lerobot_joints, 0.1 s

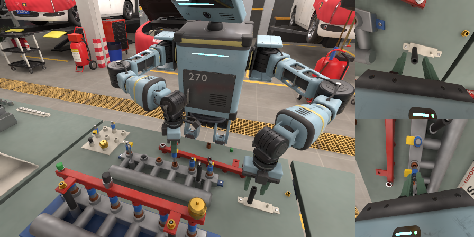R joints 94 20 -93 92 85 -85 143, 455 -53 984, 0 0 -100, 94 33 0, 11. L joints 91 43 -96 87 -96 78 -135, 506 262 934, 0 -1 -100, 0 100 -1, 42. Torso joints 510. Base. Camera 983 139 1486, -80 -27 -54, -32 95 0
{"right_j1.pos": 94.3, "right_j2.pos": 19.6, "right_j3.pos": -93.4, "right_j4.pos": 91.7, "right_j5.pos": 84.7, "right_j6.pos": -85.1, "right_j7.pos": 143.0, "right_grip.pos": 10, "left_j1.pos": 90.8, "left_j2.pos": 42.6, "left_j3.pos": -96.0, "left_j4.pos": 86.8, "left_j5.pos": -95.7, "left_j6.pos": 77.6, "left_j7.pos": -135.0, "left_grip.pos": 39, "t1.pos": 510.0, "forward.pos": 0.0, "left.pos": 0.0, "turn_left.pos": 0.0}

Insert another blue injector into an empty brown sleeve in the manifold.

{"right_j1.pos": 93.3, "right_j2.pos": 19.3, "right_j3.pos": -93.8, "right_j4.pos": 91.3, "right_j5.pos": 83.9, "right_j6.pos": -84.4, "right_j7.pos": 143.1, "right_grip.pos": 0, "left_j1.pos": 90.3, "left_j2.pos": 42.3, "left_j3.pos": -96.1, "left_j4.pos": 86.6, "left_j5.pos": -96.0, "left_j6.pos": 77.2, "left_j7.pos": -134.9, "left_grip.pos": 39, "t1.pos": 510.0, "forward.pos": 0.0, "left.pos": 0.0, "turn_left.pos": 0.0}
